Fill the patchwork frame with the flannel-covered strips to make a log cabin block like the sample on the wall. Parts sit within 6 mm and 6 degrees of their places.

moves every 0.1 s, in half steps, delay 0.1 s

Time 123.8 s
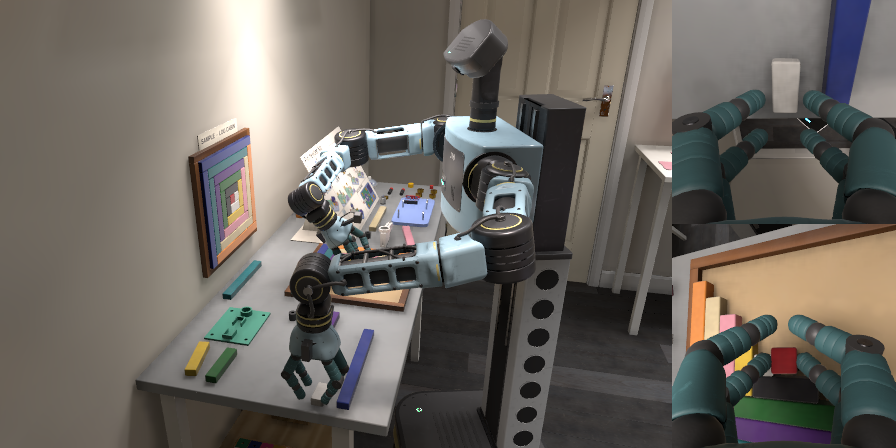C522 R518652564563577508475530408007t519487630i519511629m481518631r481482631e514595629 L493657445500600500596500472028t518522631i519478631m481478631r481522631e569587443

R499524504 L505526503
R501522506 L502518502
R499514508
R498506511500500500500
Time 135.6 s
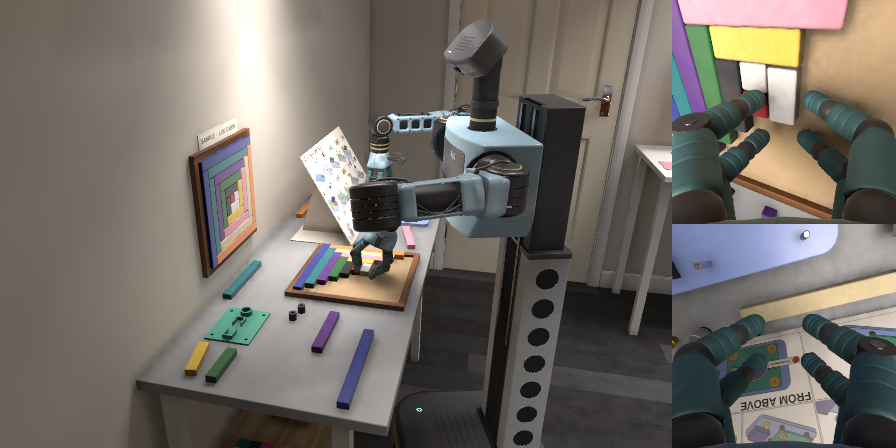C522 R537644676500600500453500412028t519478631i519522631m481523631r481477631e612590689 L521659565465593509590536477028t518522631i519478631m481480630r481520630e522587488

L496498499
L500494498
L504476497
L506450497m500499501r500501501
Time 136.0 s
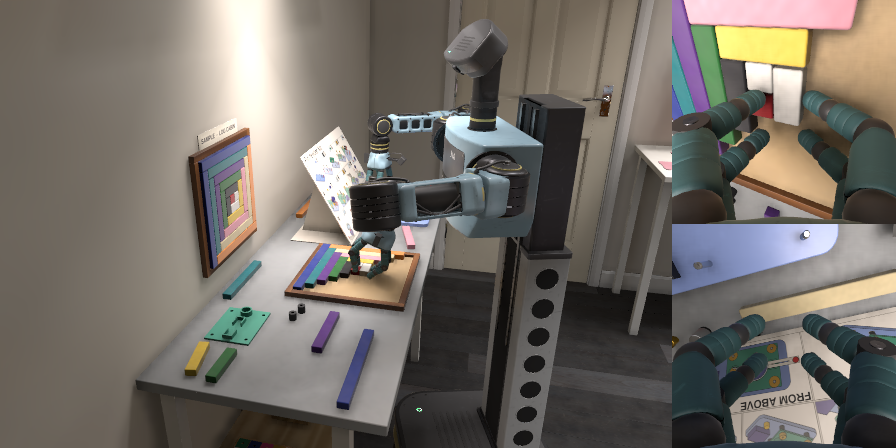C522 R537644676500600500453500412028t519478631i519522631m481523631r481477631e612590689 L520658565465593509591536477028t518522631i519478631m481480630r481520630e522587488

L504436497499500492500
L502440498495500481500m500499501r500502501
L502458498490500465500m500499500r500501500
L502478500488500453500
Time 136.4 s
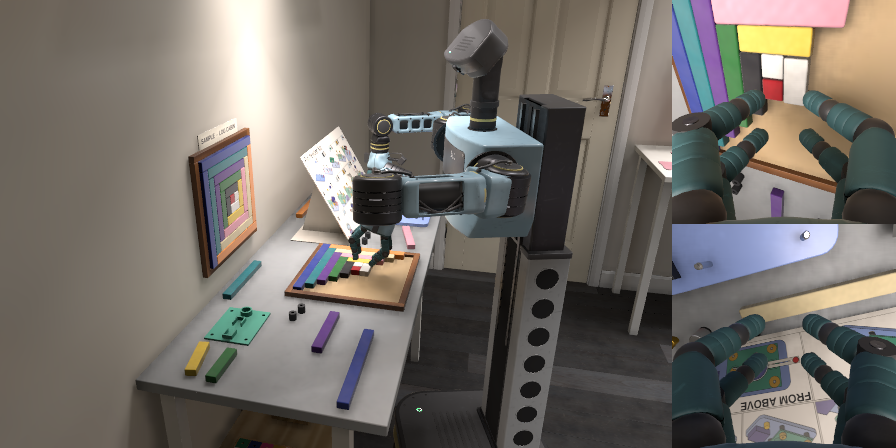C522 R537644676500600500453500412028t519478631i519522631m481523631r481477631e612590689 L521649564472596507593529476028t518522631i519478631m481478631r481522631e522583487

L502490500488500451500e496500513
L502496500492500463500e496504513
L504498499496500476500
hold
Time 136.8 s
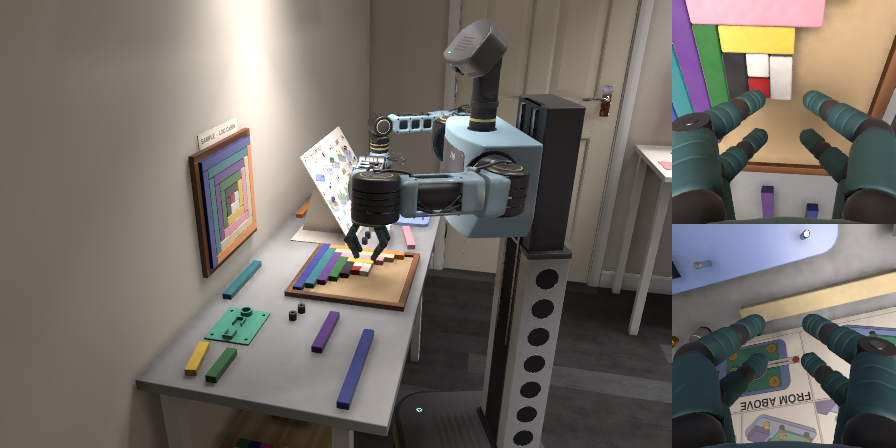C522 R537644676500600500453500412028t519478631i519522631m481523631r481477631e612590689 L521647564497600501597503475028t518522631i519478631m481478631r481522631e522583488

hold
hold
hold
B500497498
B500490493
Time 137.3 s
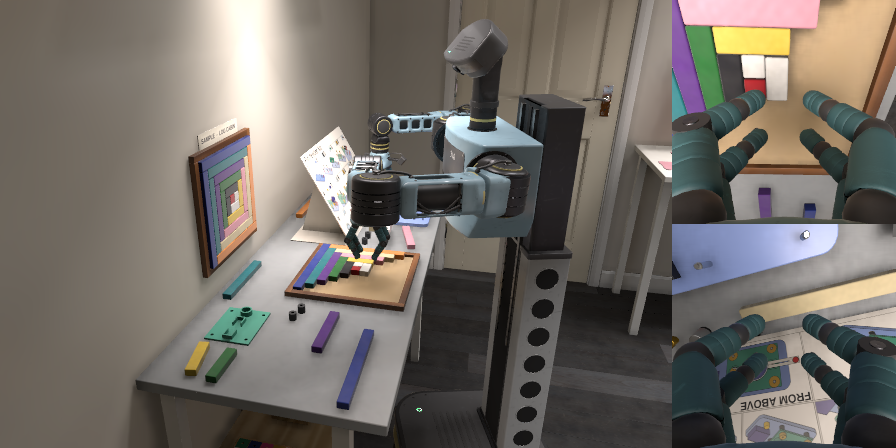C522 R537644676500600500453500412028t519478631i519522631m481523631r481477631e612590689 L522647564501600501597500475028t518522631i519478631m481478631r481522631e522583488

B499479486
B498468479
B497459472
B496452467
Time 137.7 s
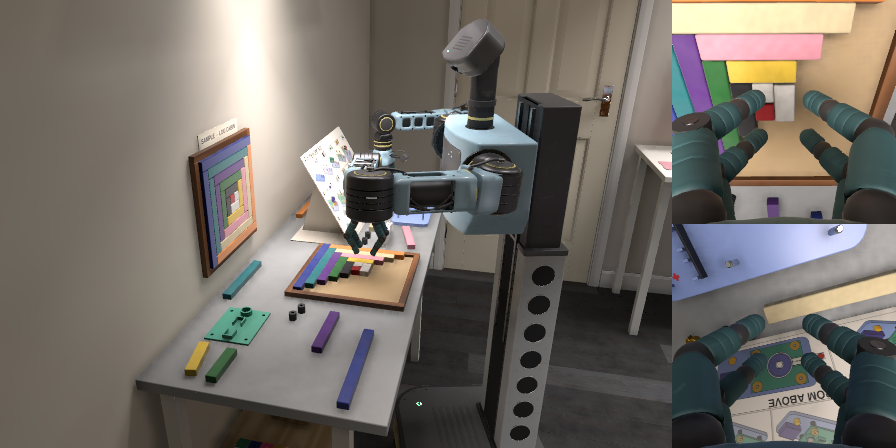C522 R541643685500600500449501414028t519478631i519522631m481523631r481477631e617590696 L522647575500600501596500471028t518522631i519478631m481478631r481522631e519583499

B496446463
L502498500 B495442461
B495441459
B495442460
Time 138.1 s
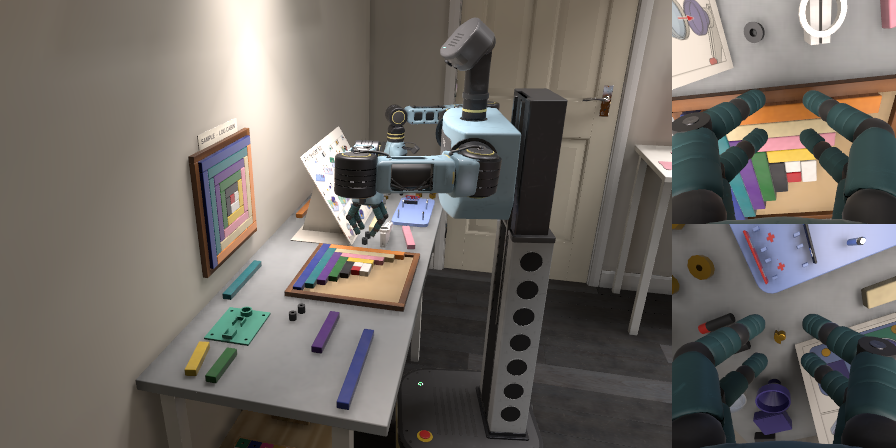C522 R555644715500600500440500420028t519478631i519522631m481523631r481477631e632590717 L524647607501600501592500461028t518522631i519478631m481478631r481522631e513583531

B496445462
B496450466
B497458471
B498467477
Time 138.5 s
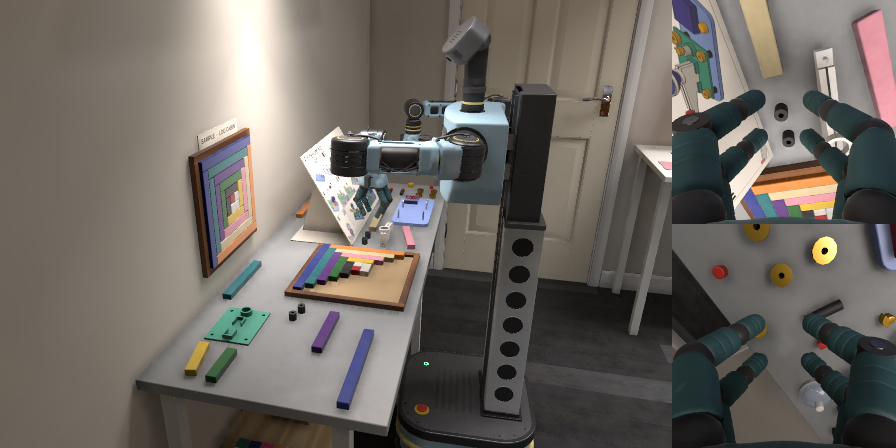C522 R574644743500600500432500427028t519478631i519522631m481523631r481477631e650590736 L531647640500600500587500451028t518522631i519478631m481478631r481522631e511583565

B499477484
B499487491
hold
hold
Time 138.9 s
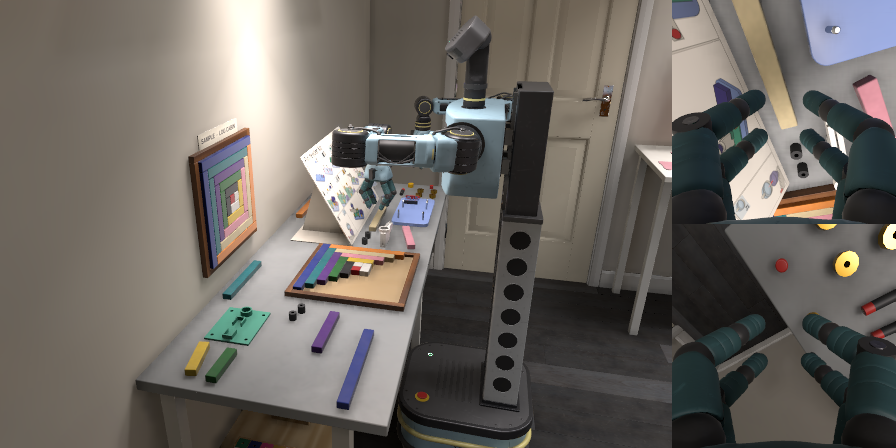C522 R583644755500600500428500431028t519478631i519522631m481523631r481477631e659590744 L535647654500600500585500447028t518522631i519478631m481478631r481522631e511583581

hold
hold
hold
hold
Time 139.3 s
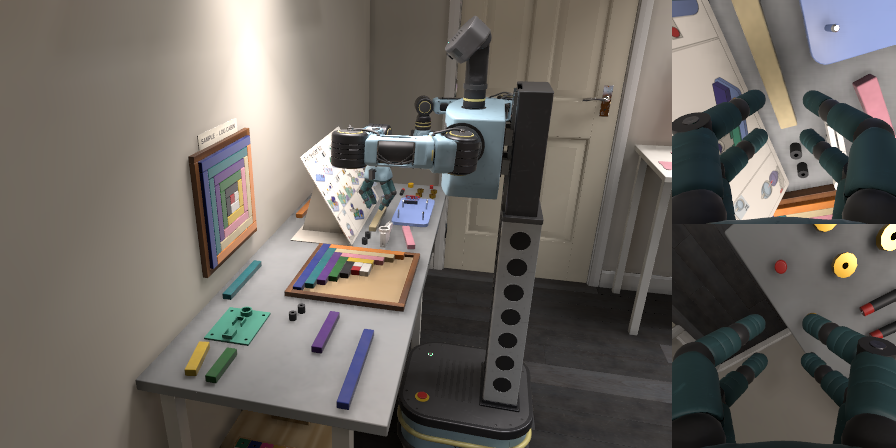C522 R583644755500600500428500431028t519478631i519522631m481523631r481477631e659590744 L534647654501600500585500447028t518522631i519478631m481478631r481522631e511583581

hold
hold
hold
hold
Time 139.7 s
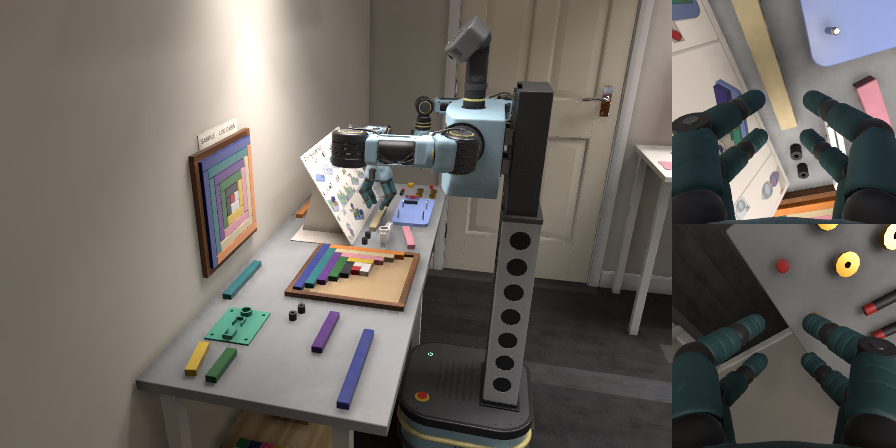C522 R583644755500600500428500431028t519478631i519522631m481523631r481477631e659590744 L535647654501600500585500447028t518522631i519478631m481478631r481522631e511583581

R494498499500496500500
R482498501502488500500
R453498508502468498500
R423500515504450497500
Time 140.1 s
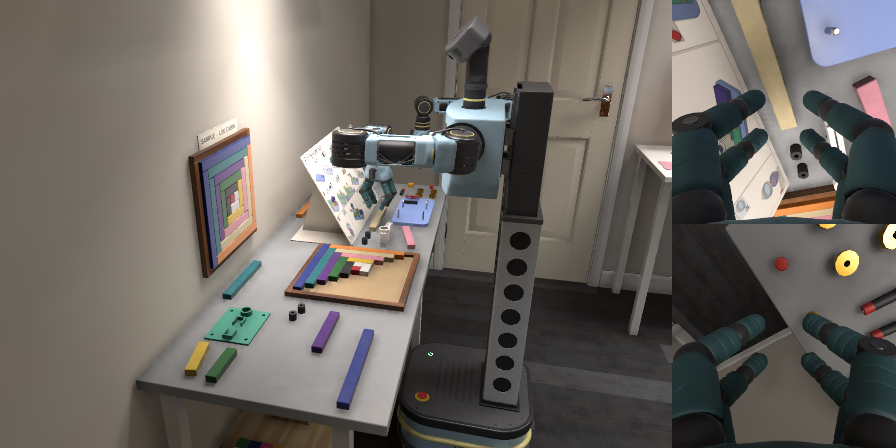C522 R582644755500600500430500429028t519478631i519522631m481523631r481477631e658590745 L535647654500600500585500447028t518522631i519478631m481478631r481522631e511583581

R398500519506434497500
R384498522506424499500
R378498523508420499500
R378498523508418501500
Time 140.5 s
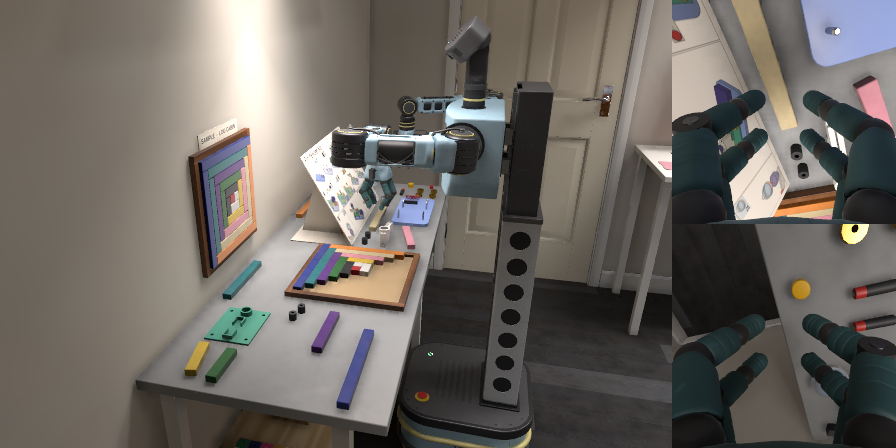C522 R566644759502600502459503409028t519478631i519522631m481523631r481477631e642588756 L534647654500600500585500447028t518522631i519478631m481478631r481522631e511583581

R376498523509418503500
R376496523507416503500
R376496523507416503500
R376498525509418505500e393494506 Le502500500
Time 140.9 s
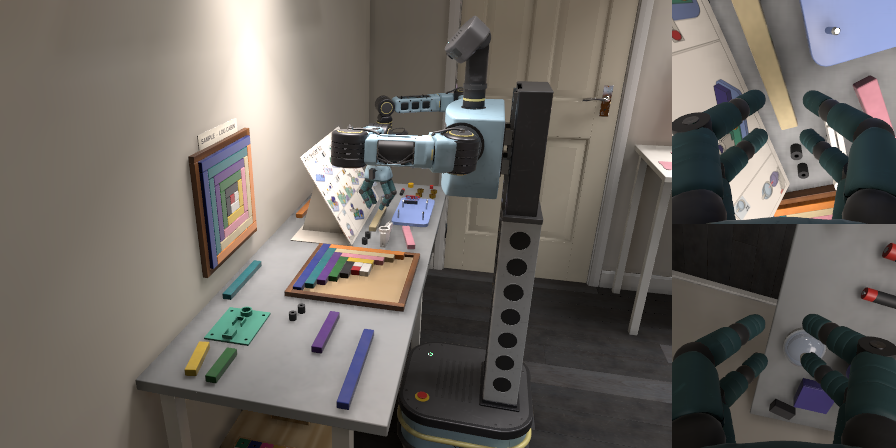C522 R545644763500600506507506400028t519478631i519522631m481523631r481477631e621587763 L535647654500600500585500447028t518522631i519478631m481478631r481522631e511583581

R376498525509418507500
R376496525509418507500
R380498524507420507500
R390506523507426507500
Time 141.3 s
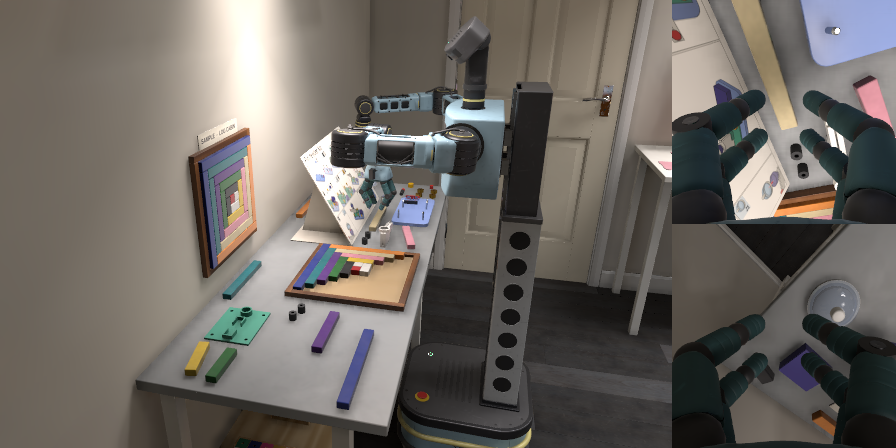C522 R523644767495599509554510416028t519478631i519522631m481523631r481477631e602586763 L535647654500600500585500447028t518522631i519478631m481478631r481522631e511583581

R414526519505442507500
R441546512503458506500
R469560507503478506500
R488558502503490504500
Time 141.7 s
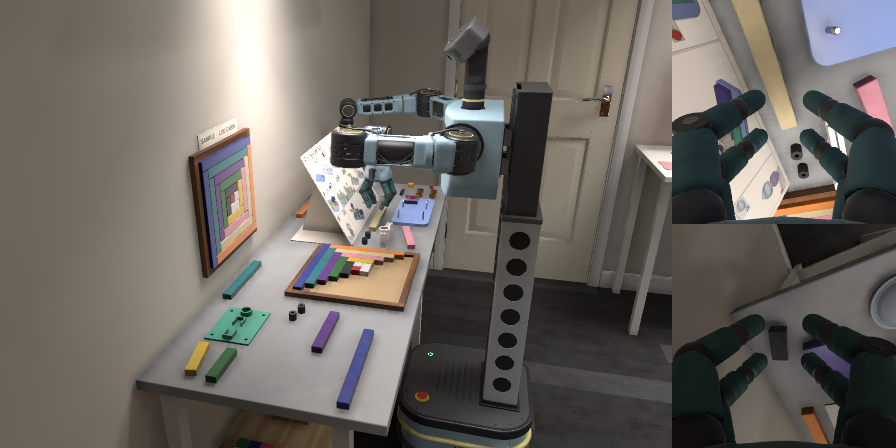C522 R506648771489599508581513442028t519478631i519522631m481523631r481477631e588588760 L534647654500600500585500447028t518522631i519478631m481478631r481522631e511583581

R498540500
R502520500
hold
hold
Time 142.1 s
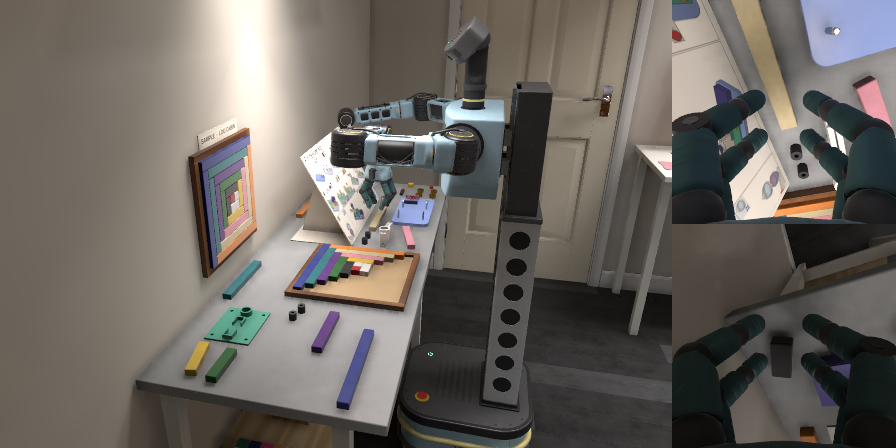C522 R504656771488599508583514446028t519478631i519522631m481523631r481477631e587591759 L535647654500600500585500447028t518522631i519478631m481478631r481522631e511583581

hold
R497498496
R491500495
R489508494
R489518494
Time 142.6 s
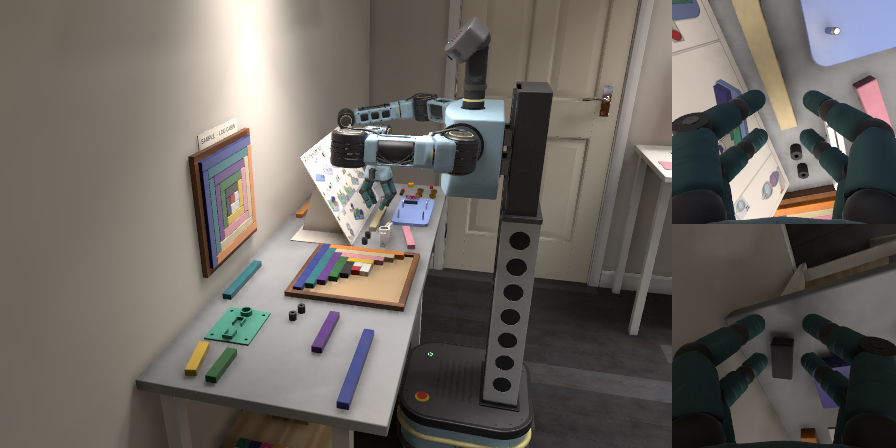C522 R504657771488599508583515446028t519478631i519522631m481523631r481477631e586591759 L535647654500600500585500447028t518522631i519478631m481478631r481522631e511583581

R493526495
R495528497e489504494
R500520498
hold
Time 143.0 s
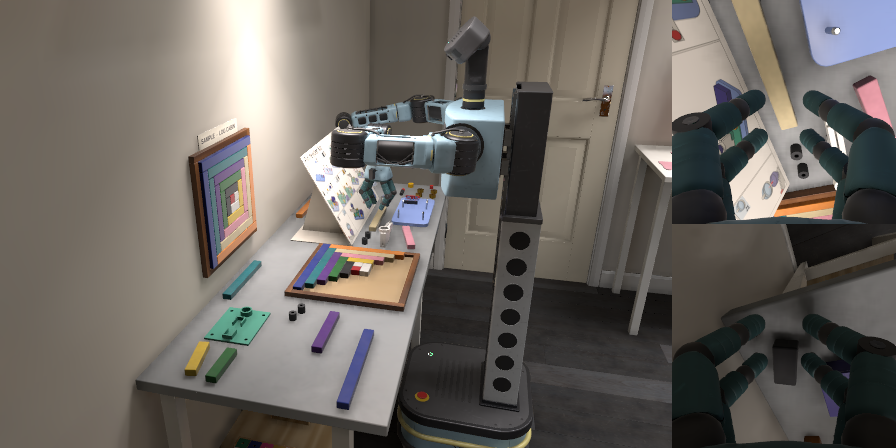C522 R502661771488599508583515446028t519478631i519522631m481523631r481477631e584592758 L535647654501600500585500447028t518522631i519478631m481478631r481522631e511583581

hold
hold
Rt500505500i500496500m500496500r500505500
R502498498
Rt500505500i500496500
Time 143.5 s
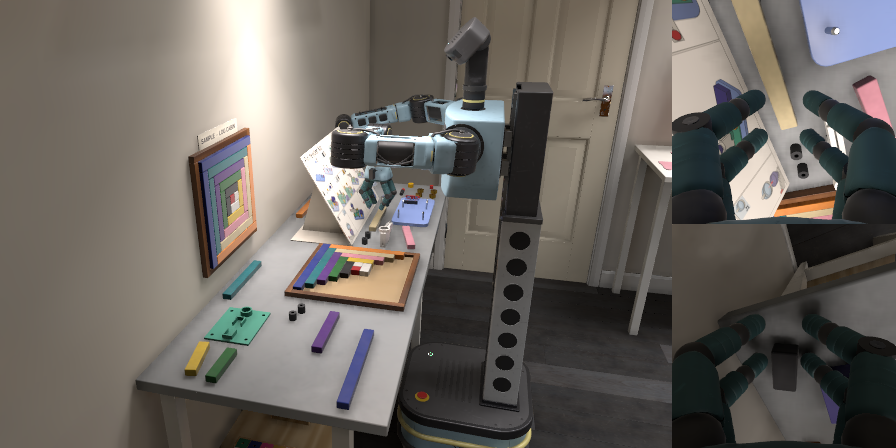C522 R502662771488599508583515446026t519479631i519521631m481522631r481478631e583592757 L535647654500600500585500447028t518522631i519478631m481478631r481522631e511583581

Rt500504500i500496500m500496500r500504500
Rt500501500i500499500m500498500r500502500
Rt500503499i500495499m500494499r500506498
Rm500494498
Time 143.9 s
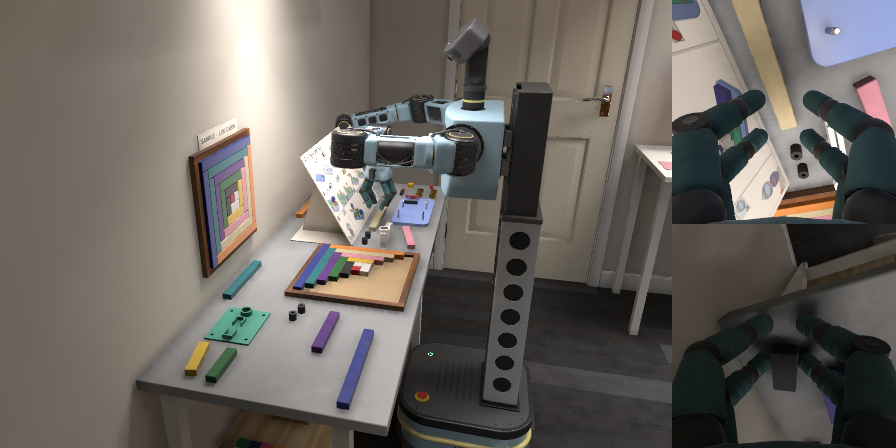C522 R502662771488599508583515446016t519484631i519517631m481519631r481482631e584592757 L535647654501600500585500447028t518522631i519478631m481478631r481522631e511583581

Rt500504499i500495499m500493498r500508498
Rm500493498
Ri500498499
R502496498r500507498
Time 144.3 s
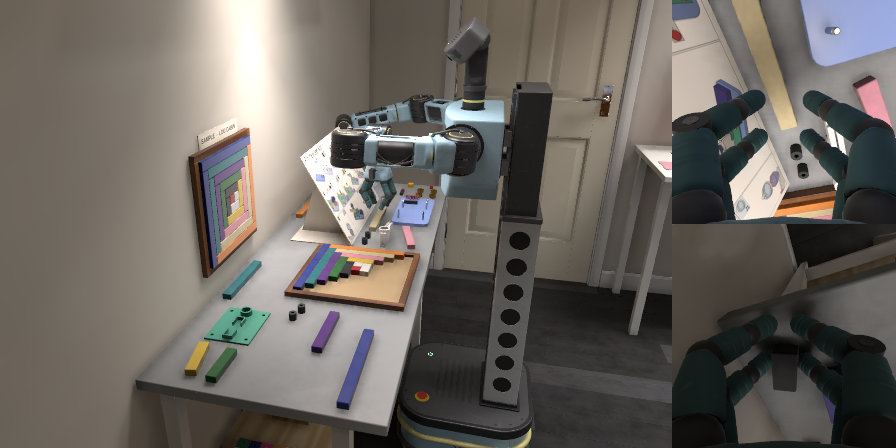C522 R502662771488599508583515446008t519488630i519512630m481519631r481483631e584592757 L535647654501600500585500447028t518522631i519478631m481478631r481522631e511583581

R502482498t500497501i500503501m500496500r500503500
R502464498m500495500
R502432498t500497501i500503502m500494500r500504500
R505406495r500505499
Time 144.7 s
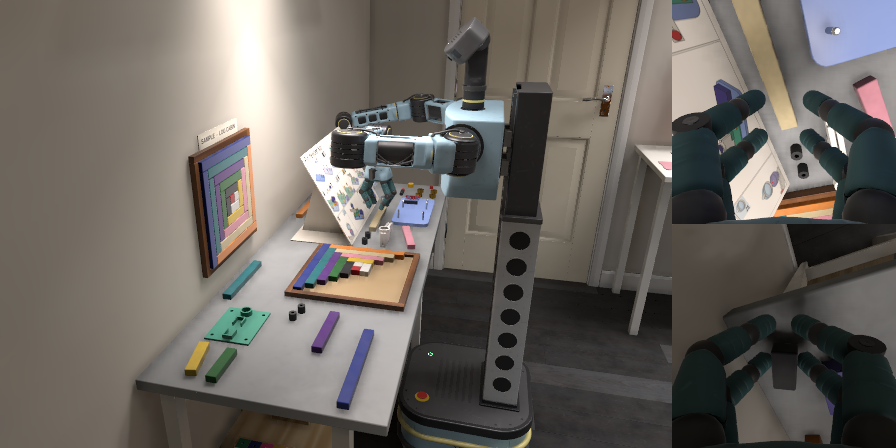C522 R502658771488599508583515446011t519486631i519514630m481519632r481482632e584591758 L535647654501600500585500447028t518522631i519478631m481478631r481522631e511583581

R518388487m500493499r500506499
R536388476498500498500m500493498
R568412458497500494500m500492498r500507498
R597440439494500491500m500492497r500508497e574480520
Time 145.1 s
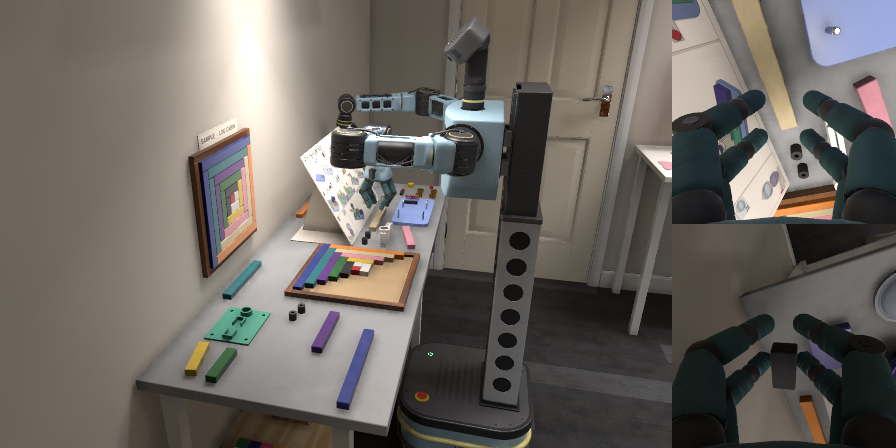C522 R506640768487599508583515446013t519485631i519515631m481518633r481482632e588586759 L535647654501600500585500447028t518522631i519478631m481478631r481522631e511583581

R621470427494500489500
R632486419492500489500m500491497r500509497
R636496416492500487500m500491496r500509497
R634500416492500487500m500490496r500510497
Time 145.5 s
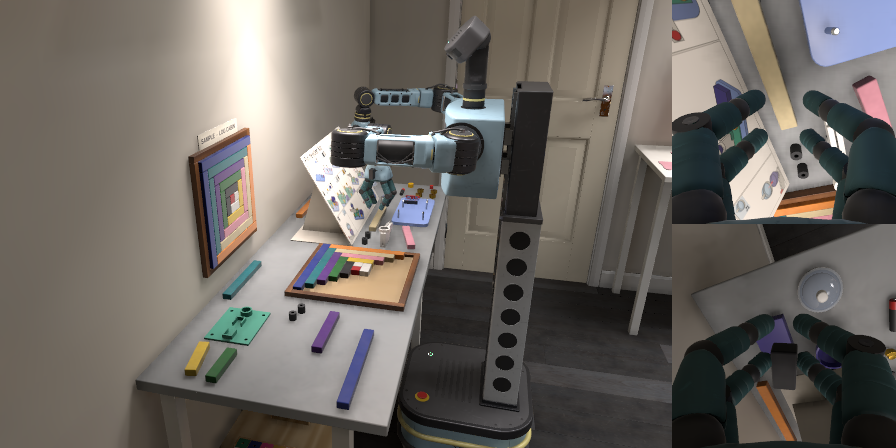C522 R526635756492600505583509445013t519485631i519515631m481518632r481482632e604584763 L535647654501600500585500447028t518522631i519478631m481478631r481522631e511583581

R625508422492500487500
R610520431492500489500m500489496r500511496
R578542448
R547562468r500512496
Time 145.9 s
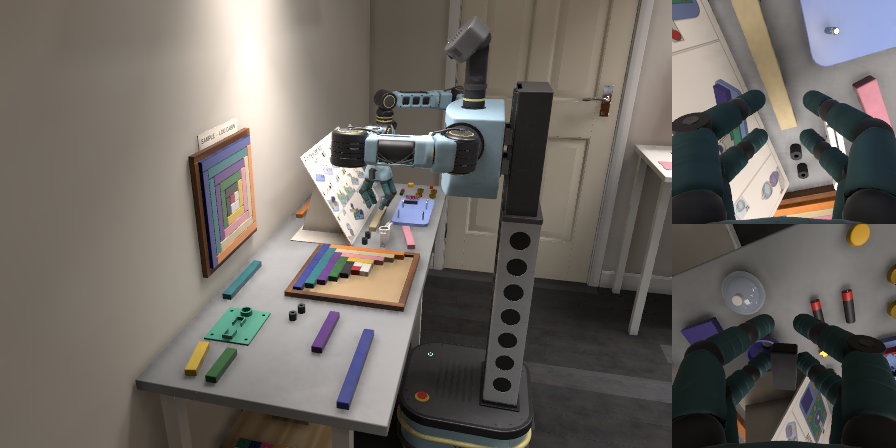C522 R547637744498600502584503445013t519485631i519515631m481518632r481482632e620586763 L535647654501600500585500447028t518522631i519478631m481478631r481522631e511583581

R522562484497498496500m500488496
R511550492r500512495
R506528497m500487495r500513495
hold
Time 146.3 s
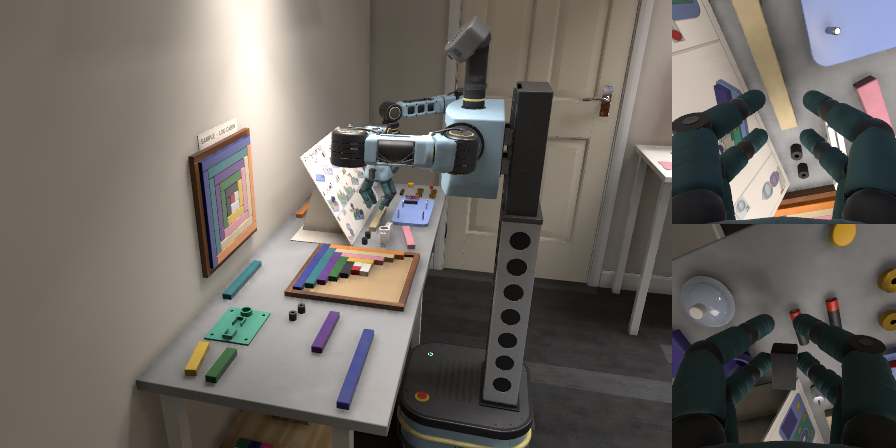C522 R551647741500600500584500446013t519485631i519515631m481518632r481483632e624587762 L534647654501600500585500447028t518522631i519478631m481478631r481522631e511583581

R502502498m500486495r500513495
Rr500514495
Rm500485494
hold
Rr500515495 B500501500
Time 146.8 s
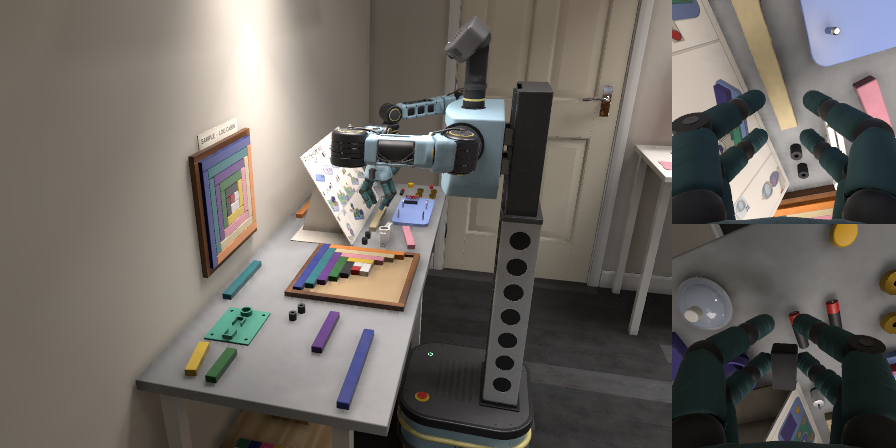C522 R551648741500600500584500446013t519485631i519515631m481517632r481483631e625587762 L535647654501600500585500447028t518522631i519478631m481478631r481522631e511583581

Rm500484494 B499502499
Rr500516494 B498504499
Rm500483493 B498505498
Rr500517494 B497506498
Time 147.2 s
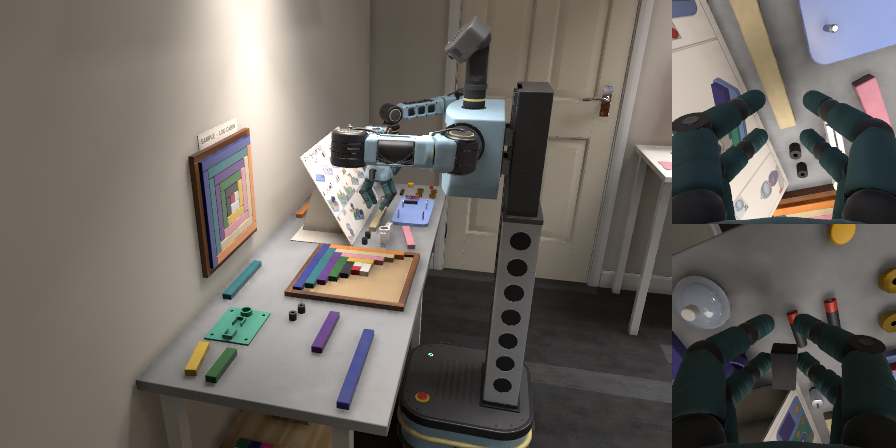C522 R551648740500600500584500446013t519485631i519515631m481517632r481483632e625587761 L535647653501600500584500446028t518522631i519478631m481478631r481522631e511583580

B497507498
Rm500482493 B496508498
Rr500518493 B496509497
B496509497
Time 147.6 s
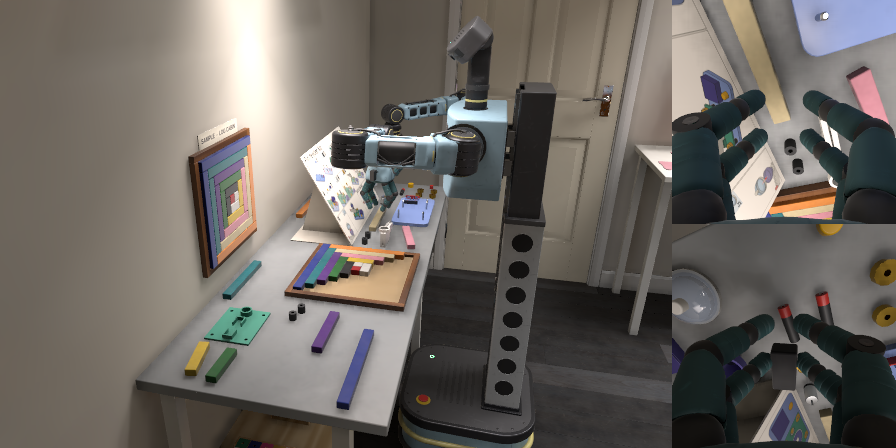C522 R553648737500600500583500445013t519485631i519515631m481517632r481483632e626587758 L535647650501600500584500446028t518522631i519478631m481478631r481522631e512583578

Rm500481492r500519493 B496509497
B496509497
Rr500519492 B496509497
Rm500480492r500520492 B496509497
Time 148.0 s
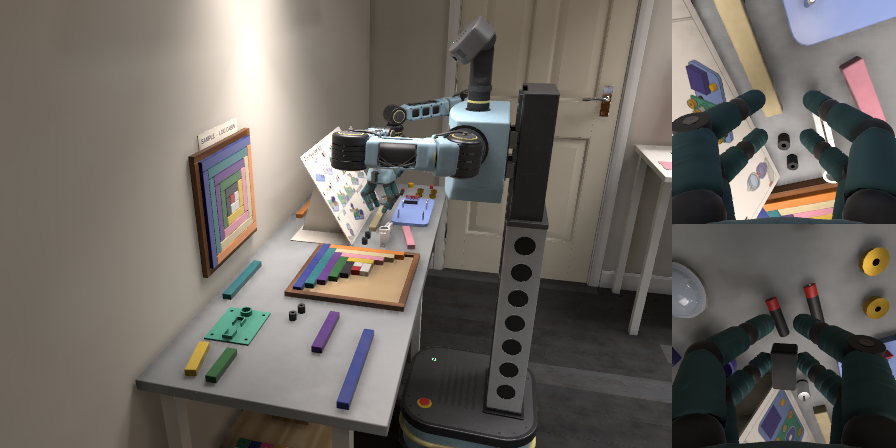C522 R554648734500600500583500444013t519485631i519515631m481517632r481483632e628587754 L536647646501600500584500445028t518522631i519478631m481478631r481522631e512583575

B496508497
B497507497
Rm500479491r500521492 B498506498
Rr500521491 B498505499
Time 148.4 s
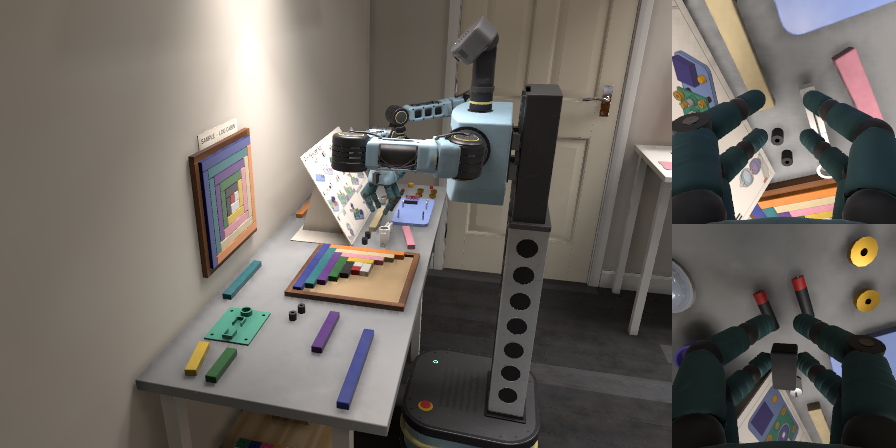C522 R556648730500600500582500443013t519485631i519515631m481517632r481483632e630587750 L537647643500600500583500444028t518522631i519478631m481478631r481522631e512583572

Rm500478491
Rr500522491 B499501499
hold
Rm500477490 B499502499
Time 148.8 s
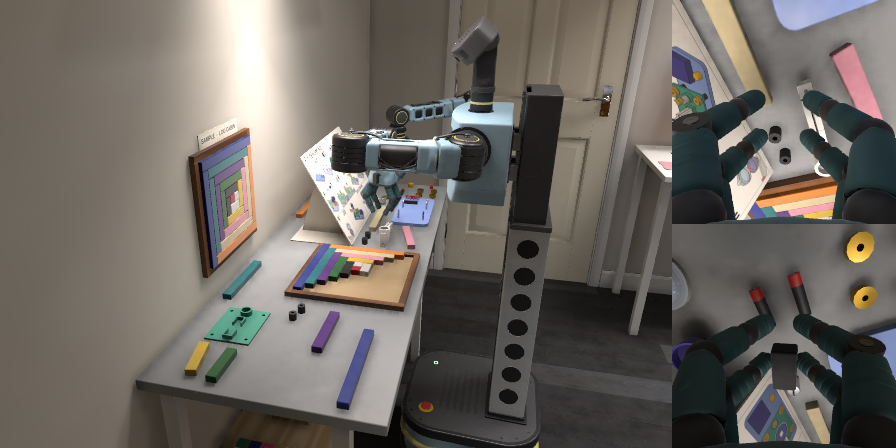C522 R556648729500600500582500443013t519485631i519515631m481517632r481483632e630587748 L537647642501600500583500444028t518522631i519478631m481478631r481522631e512583571

Rr500522490 B499503500
Rr500523490 B499504499
Rm500476490 B498505498
B497506498
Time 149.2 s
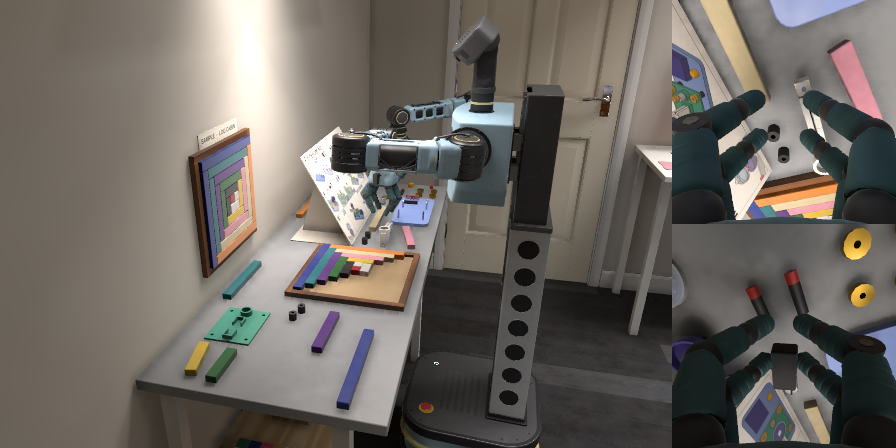C522 R556648728500600500582500443013t519485631i519515631m481517632r481483632e630587747 L537647641501600500583500444028t518522631i519478631m481478631r481522631e512583569

Rm500476489 B497507498
Rm500475489r500524489 B497508498
B496508497
B496509497
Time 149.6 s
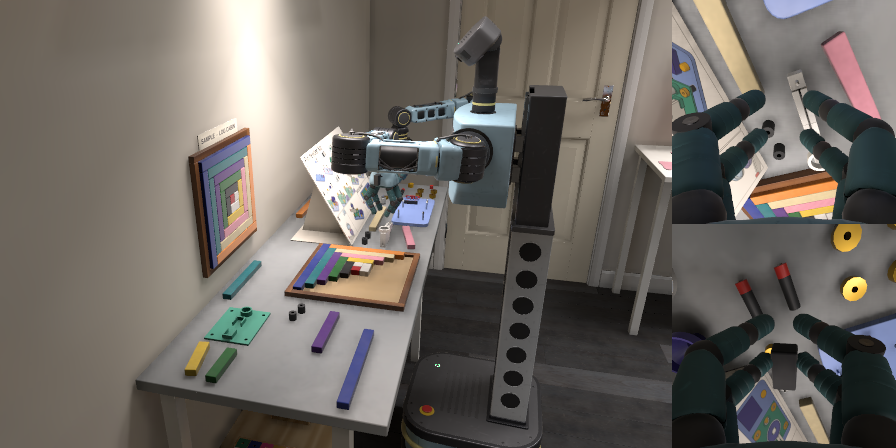C522 R558648725500600500582500443013t519485631i519515631m481517632r481483632e632587744 L538647638500600500582500443028t518522631i519478631m481478631r481522631e512583567

Rm500474488r500525489 B496509497
B496510497
Rr500525488 B495510497
B495509496
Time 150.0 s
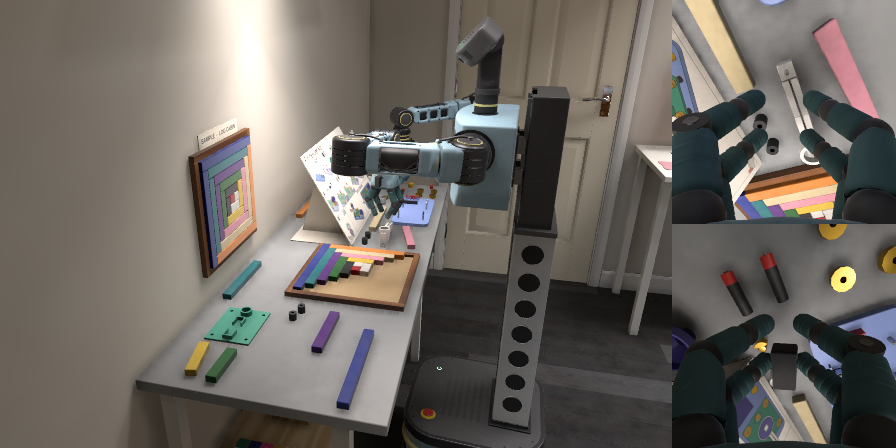C522 R559648721500600500581500442013t519485631i519515631m481517632r481483632e633587739 L539647635501600500582500443028t518522631i519478631m481478631r481522631e512583564

Rm500473487r500526488 B496509497
B497509497
B497508497
Rm500472487r500527487 B497507498
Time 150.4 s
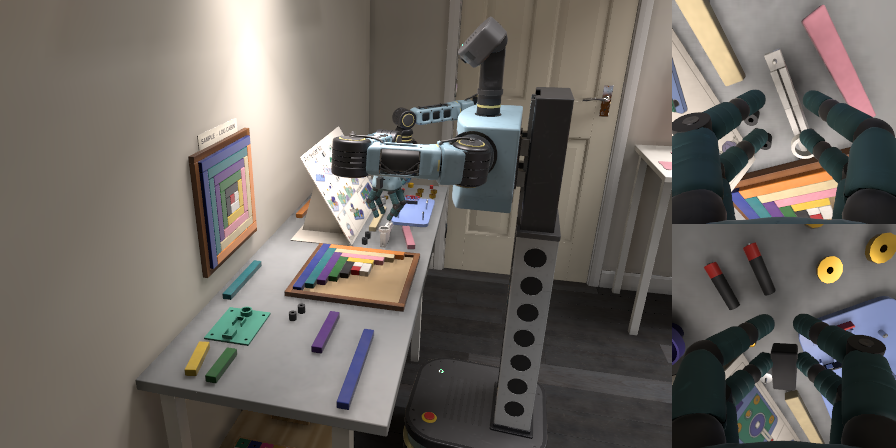C522 R561648718500600500581500441013t519485631i519515631m481517632r481483632e635587735 L539647631500600500581500442028t518522631i519478631m481478631r481522631e512583560

Rm500472486 B497506498
B497505498
B498504499
Rm500471486r500528486
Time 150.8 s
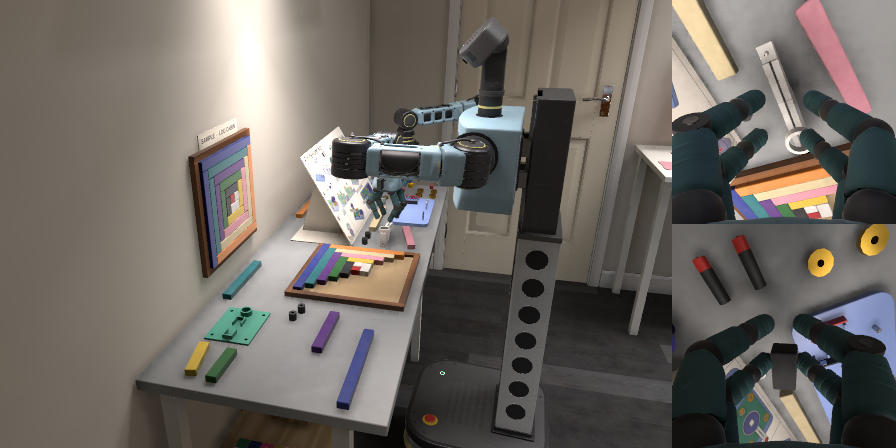C522 R562648715500600500580500440013t519485631i519515631m481517632r481483632e636587732 L540647629501600500581500441028t518522631i519478631m481478631r481522631e512583558

B499501499
Rm500471485
B499502499
Rm500470485r500529486 B499503500
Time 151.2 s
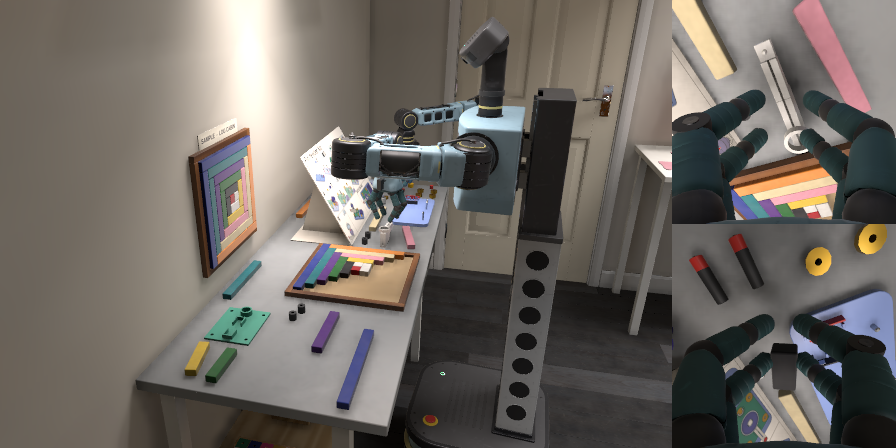C522 R562648715500600500580500440013t519485631i519515631m481517632r481483632e637587731 L540647629501600500581500441028t518522631i519478631m481478631r481522631e512583558

Rr500529485 B498504499
Rm500470484 B498505498
R502498498 B497507497
Rm500469484r500530485 B497508497
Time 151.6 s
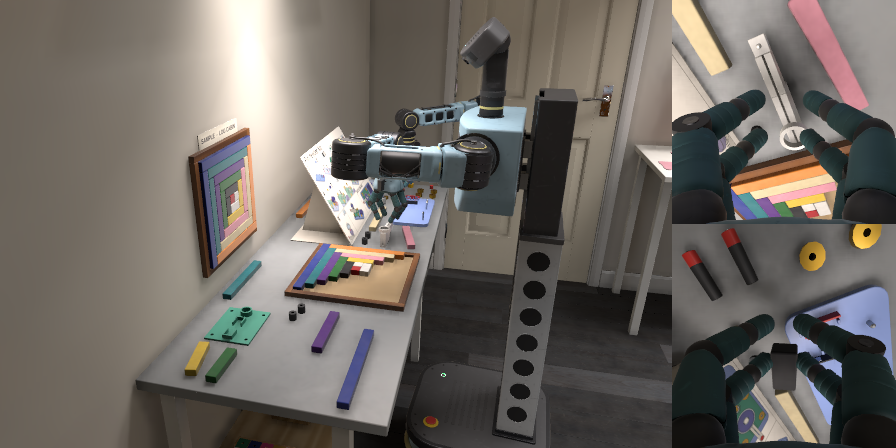C522 R563648713500600500580500440013t519485631i519515631m481517632r481483632e637587729 L540647627501600500581500441028t518522631i519478631m481478631r481522631e512583556

B496509498
Rm500469483r500530484 B496509498
B496509497
Rr500531484 B496509496
